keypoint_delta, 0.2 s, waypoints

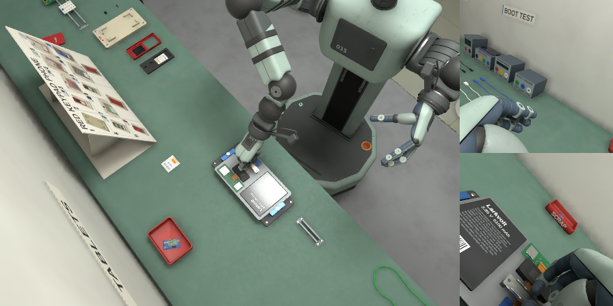R 34 1035 408, 5 100 -7, -75 -1 -67, 3, tips 15 27 91, 15 48 92, 5 38 53, -8 35 47. L 307 753 351, -87 48 -7, -14 -11 98, 81, tips 13 10 103, 18 -89 104, 3 -89 105, -11 -90 102. Base. Camera 1911, -2 92 39, 100 2 0

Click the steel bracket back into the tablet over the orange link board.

R500502500496500497502500503t500507496i501493497m500500500r500500500 L500500500500500500500500500 B500500500
